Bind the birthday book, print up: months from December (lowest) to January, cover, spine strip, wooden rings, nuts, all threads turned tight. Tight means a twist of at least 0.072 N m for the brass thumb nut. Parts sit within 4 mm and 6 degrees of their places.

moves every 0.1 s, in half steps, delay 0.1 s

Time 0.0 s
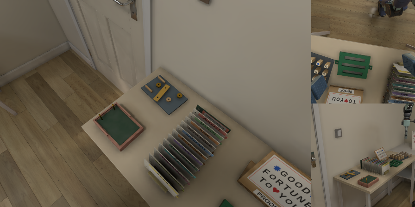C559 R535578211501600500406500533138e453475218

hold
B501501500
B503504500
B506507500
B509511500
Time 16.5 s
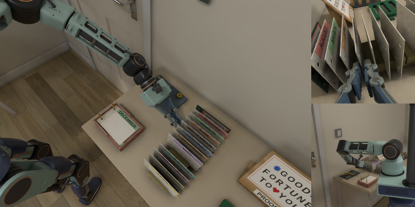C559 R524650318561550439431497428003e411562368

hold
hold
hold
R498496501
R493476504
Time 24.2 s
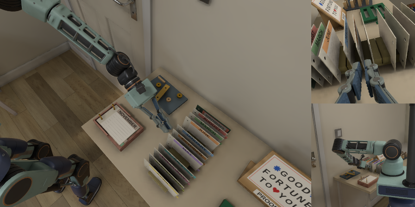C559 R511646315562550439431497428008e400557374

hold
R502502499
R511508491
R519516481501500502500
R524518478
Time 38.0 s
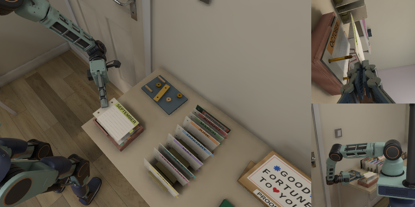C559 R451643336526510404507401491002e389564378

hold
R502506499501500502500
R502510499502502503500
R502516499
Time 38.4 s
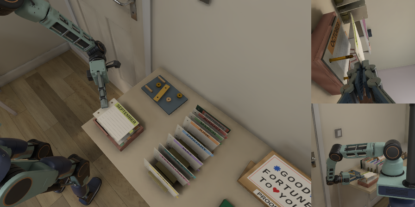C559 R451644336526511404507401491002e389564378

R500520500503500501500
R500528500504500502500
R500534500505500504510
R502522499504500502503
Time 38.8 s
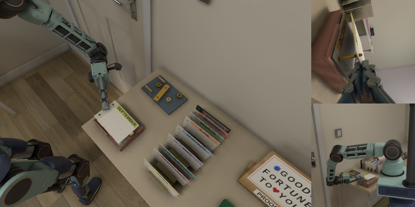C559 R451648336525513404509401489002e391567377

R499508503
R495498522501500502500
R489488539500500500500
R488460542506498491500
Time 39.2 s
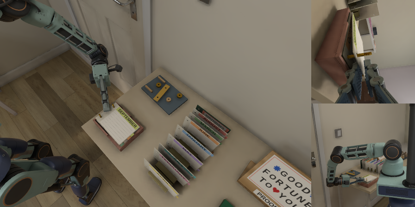C559 R451651338525515404511401487008e391569376

R495434531511496484500
R514432515516496476500e469428514
R538448501517496471500
R560468494519496470500
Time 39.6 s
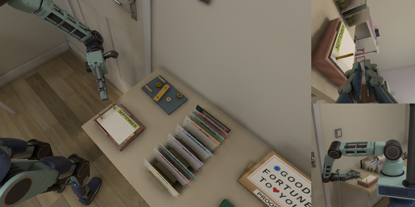C559 R451640345529519406500402480008e386557379

R570488493520496471500
R576496491522498470500
R577498493522498470500
R579500492522498470500
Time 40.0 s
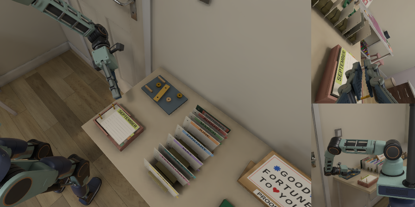C559 R465635343536526410479409465008e388552378

R579502492525498471500
R581500491526498473500e517502494
R579498492526498473500e519500493
R577500493526498473500e523500491
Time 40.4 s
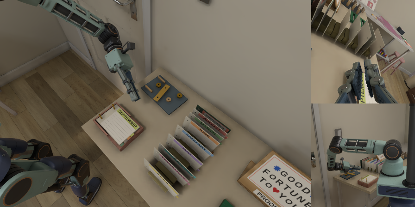C559 R483635341543533416460423450008e393552377

R577504493526498473500
R576506494527500475500
R575508492527502475500
R574514490528502476500
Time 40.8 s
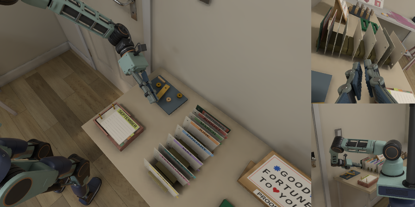C559 R500636340550539423446444437008e399553374

R573516493528500476500
R571520494529502475500
R569524494529502478500
R567526495530502480500
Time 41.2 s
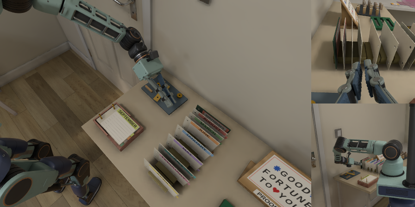C559 R516639338556545430436470429008e407557370

R562526495528504481500
R551522495523504484500
R536514497517502490500
R518506499509500495500
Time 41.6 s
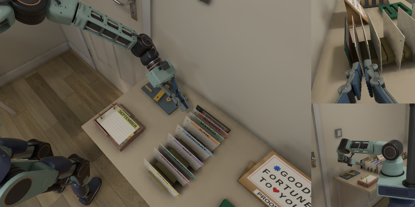C559 R530645337560550438431493428008e416561364

R504502500
hold
hold
R507508489
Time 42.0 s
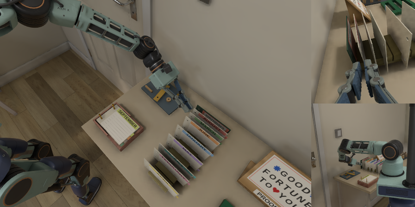C559 R532646336561551440431498428008e417562363

R514516477
R519518474
R520516479
R512512488
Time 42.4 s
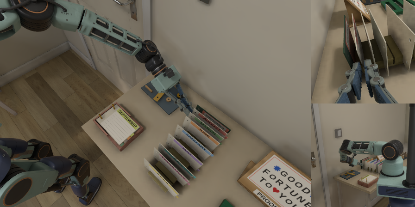C559 R534648333561551440431498428008e419564361

hold
R500500500500498500500
R500498500500498500492
hold
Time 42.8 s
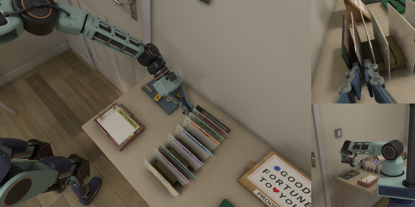C559 R536650331562551440431498427008e421566360

R500500500
hold
hold
hold
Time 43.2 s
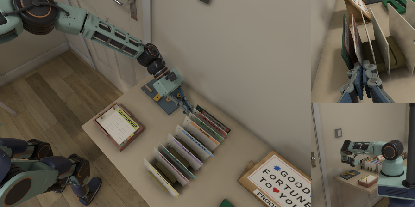C559 R536650331562551440431498427002e420566360

R498496501
R495478503
R487456513
R463450536499500503500e461458533
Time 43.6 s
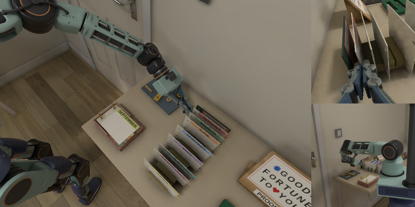C559 R536648331562551440431498427002e420564361

R439458558497500502500e446462542
R428464570494502501500e442470540
R426470571495502503500e440476536
R422470573495500503500e436474534
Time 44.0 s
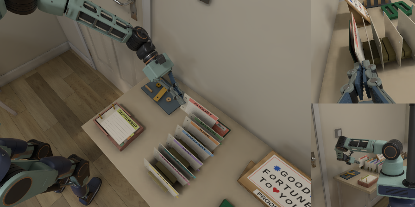C559 R524638342562551440432496427002e409555369

R422472568493500504500
R423482547483498510500
R428492516474498516500
R436500494470498520500
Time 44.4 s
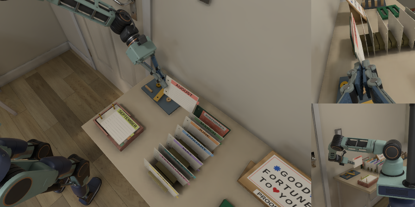C559 R507632356560549437433487427002e396550375

R445504482470496523500
R447506478470496523500
R447506478470498523500
R447506478470500523500
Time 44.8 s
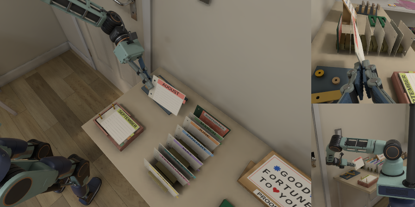C559 R494633353555543428440461430002e391549377

R447506478471500525500
R447506478472500527500
R447506478472500527500
R449506477473500525500
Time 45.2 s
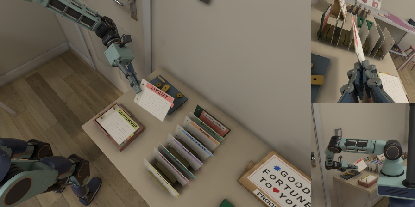C559 R482634349548536420451436442002e388550378

R447506478474502527500
R445506479473502528500
R448506480474504527500e488514503
R447506478475504529500e492512502
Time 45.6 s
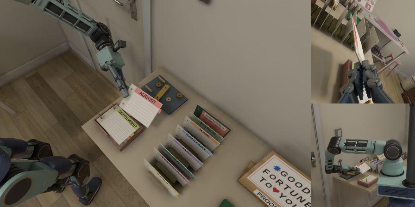C559 R470635344542528414466416457002e386552379

R447504478475504529500
R447506478476506531500
R451508481478506530500
R459516483480506529500
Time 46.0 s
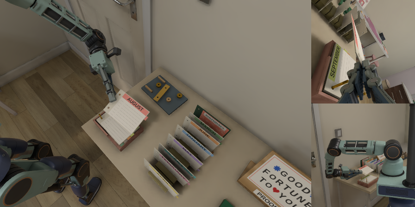C559 R458637339534520408485405474002e385554379

R468522486481506526500
R481528493483506522500
R493530497489504516500
R500518500495502508500
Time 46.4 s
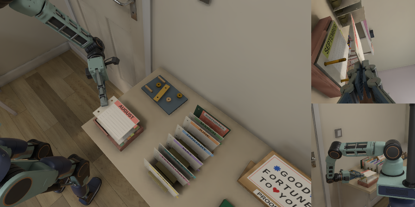C559 R451641336527512405504401489002e388561378

R500506500499502503500
hold
hold
R500504500500498500500
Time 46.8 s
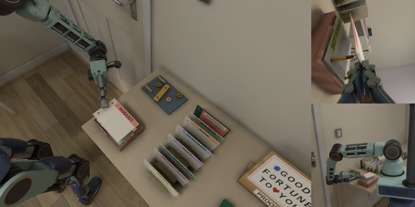C559 R451644336525511404508401491002e390564377

R500508500
R500514500
R500520500
R499528498502500503500
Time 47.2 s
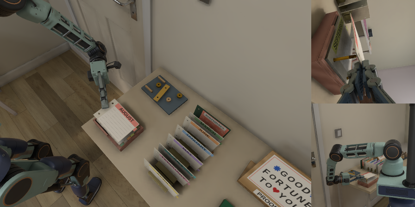C559 R451645336526511404508401491002e390565377

R500530500505500504510
R500518500505500504503
R499506503
R495498522
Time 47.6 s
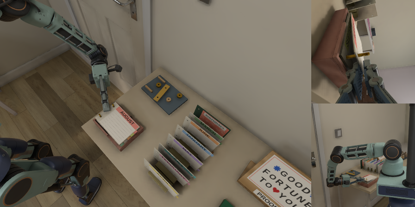C559 R451651336526514404510401489008e391568376

R490490541501500497500
R488462542505498490500
R493434530511496484500e460434519
R508432505516496476500e463420516
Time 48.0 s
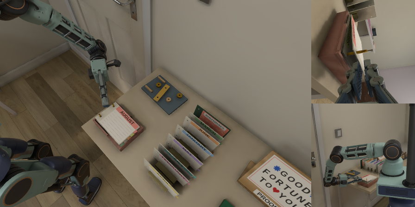C559 R449647343527515405508401487008e389566378

R522450482518496472500
R535470469520496471500
R541488463522498470500
R546496460522498470500
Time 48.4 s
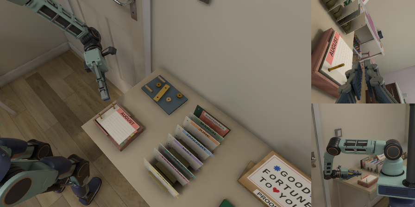C559 R454636341533522408489404473008e383550380

R548498459522496470500
R546500460523496472500
R545500459523498472500e491490501
R547500458526500473500e496494500
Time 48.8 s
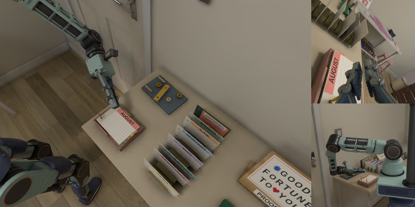C559 R464635332541529413469415457008e382546379

R548500459526500473500
R546500460526500473500
R545502459525500476500
R543504460526500477500
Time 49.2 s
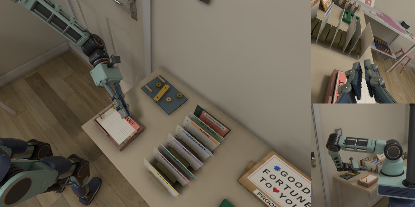C559 R474635323547536419453433443008e382545379

R544508461528502476500
R543514462529502475500
R541516463528502476500
R541518463528504476500
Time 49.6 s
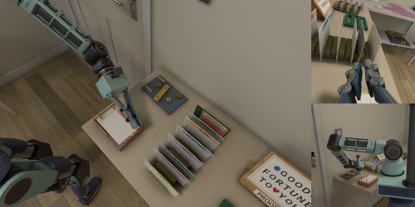C559 R484637314553543427441456432008e385547379

R542522465529504478500
R539526465530504480500
R537524468528504481500
R529520475521504485500
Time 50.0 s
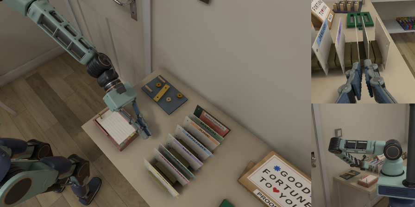C559 R493642306558548435434482427008e389553378

R522514482515502491500
R511508491509500495500
hold
hold
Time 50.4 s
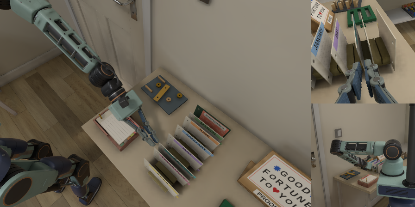C559 R498645301561551440431497428008e393557377

hold
R511508491500500500500
R523516484
R525520480
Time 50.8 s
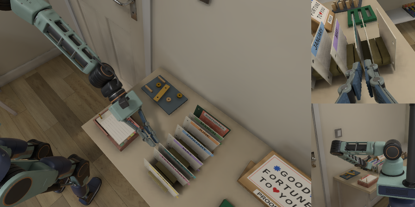C559 R499646301561551440431497428008e394558376

R522518482
R512510488
hold
hold
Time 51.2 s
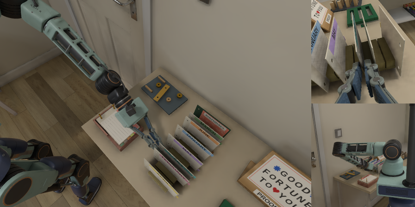C559 R504650297561551440431497428008e399562374

R500500500500500500492
hold
hold
hold
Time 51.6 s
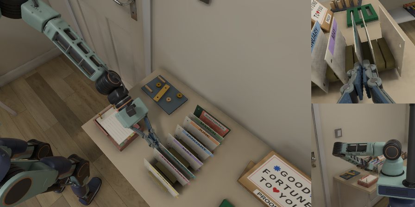C559 R504650297561551440431497428002e399562374

R498496501
R496476505
R487456513
R463452536
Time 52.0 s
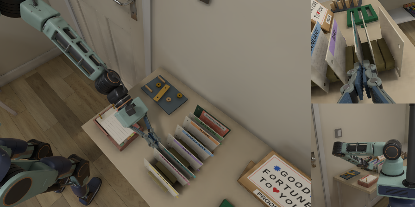C559 R503648297561551440431497427002e398560375

R441458557496500500500
R428464570494500501500
R424468572495502503500e414456520
R423472570495502503500e417456513
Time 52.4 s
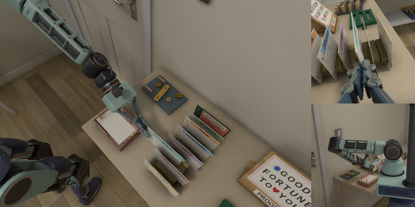C559 R490637311561550439432495427002e380547380

R425476569493500504500
R435482558485498509500
R450490542475498517500
R464500526469496521500
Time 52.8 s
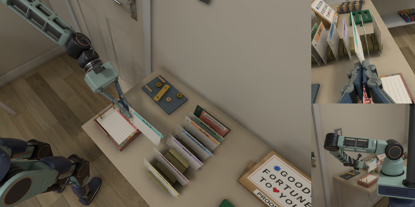C559 R475632324559548436433485427002e368540381

R474504516469496521500
R478506511470496523500
R478506511471498525500
R478508511471498525500
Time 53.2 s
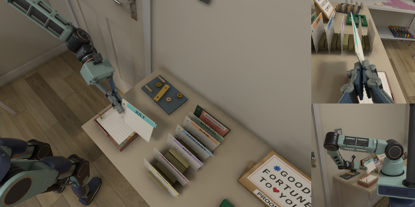C559 R469633327555542428439460431002e369540381

R478506511471498525500
R478506511471498525500e514518501
R478506511473500525500e514518501
R477506512474500527500
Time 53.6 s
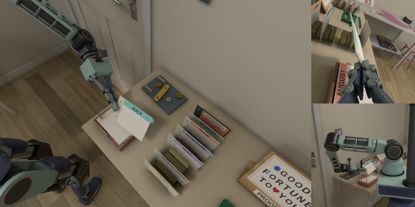C559 R464634330548535420450435442002e373543381

R478506511474500527500
R478506511473502528500
R478506513473502528500
R478506511475504529500
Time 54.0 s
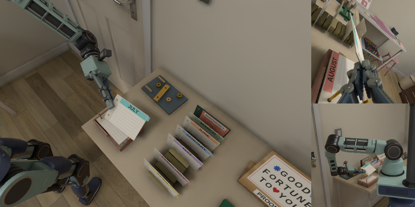C559 R459635332542527413466416457002e378546381

R477506509477504528500
R478506511478504530500
R478508511478504530500
R484516508479506527500
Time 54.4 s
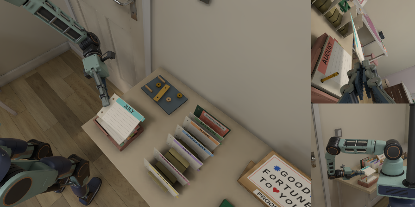C559 R454637335534520408486404474002e383551380

R488522507481506526500
R493528504486504523500
R497528499489504516500
R499520498494502509500
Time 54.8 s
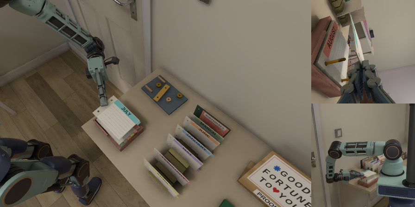C559 R451641336527512405504401488002e388560378

hold
hold
hold
hold
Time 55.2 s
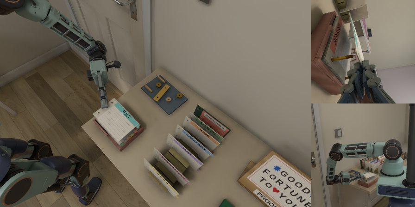C559 R451643336526511404508401491002e390563377

R500504500
R502510499499502498500
R502516499
R500520500
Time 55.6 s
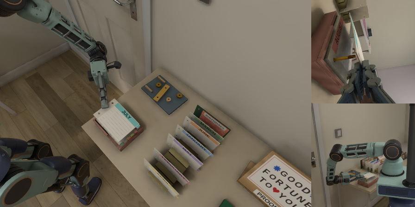C559 R451645336525510404507401491002e391565377

R500526500504500502500
R500528500506500506510
R500516500503500505503
R499504503
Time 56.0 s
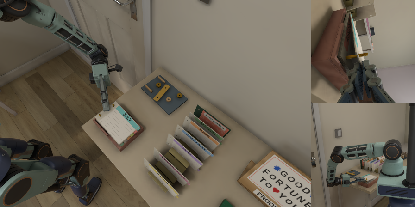C559 R451650336525513404510401489007e392568376

R495498522
R489490539502500499500
R488460542506498491500e473466514
R495434531512496481500e460432519
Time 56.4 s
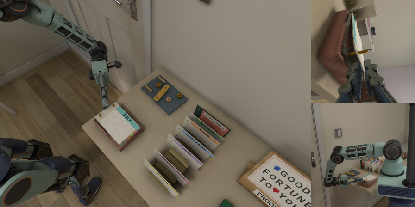C559 R450648342525514404509401488008e391569376

R514434512517496474500
R536450497520496471500
R553474487520496471500
R563488485520496471500
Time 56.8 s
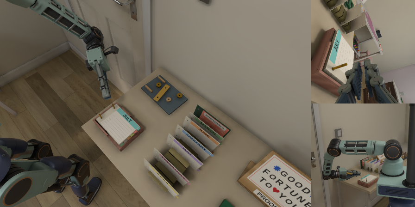C559 R455636344532521407490404475008e385554379

R570496484520496471500
R572500484522496470500
R571500483524498469500
R570500484523498472500
